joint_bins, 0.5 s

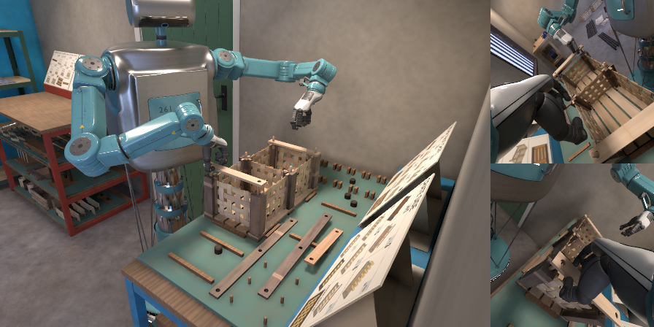R joints 57 23 -60 108 77 -77 -36, 374 10 202, 10 3 -99, -28 96 1, 14, tips 17 26 107, 17 67 108, 6 45 63. L joints 51 77 -38 104 113 -78 -55, 401 351 280, 0 0 -100, -24 97 0, 25, tips 17 -19 107, 17 -75 107, 6 -43 74. Torso joints 373. Base. Camera 1148 -482 655, -71 56 -43, 61 79 2

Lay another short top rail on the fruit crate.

125 128 126 126 125 131 125 0 128 128 128 128 128 128 128 128 128 128 128 128 128 128 128 128 67 128 128 128 128 128 128 128 128 128 128 128 128 128
